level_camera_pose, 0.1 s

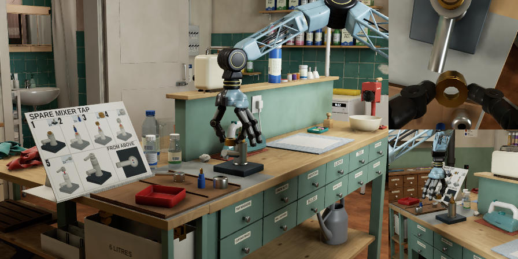R 132 333 1755, 0 100 1, 89 0 -46, 34, tips 0 -32 175, 30 95 176, 0 25 178, -30 95 176. Camera 482, 0 17 99, 100 0 0
R533583689500600501589500454034t500500500i500500500m500500500r500500500

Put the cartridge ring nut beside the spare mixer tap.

R530594682499600501581501442020t500521493m500469487r500501500
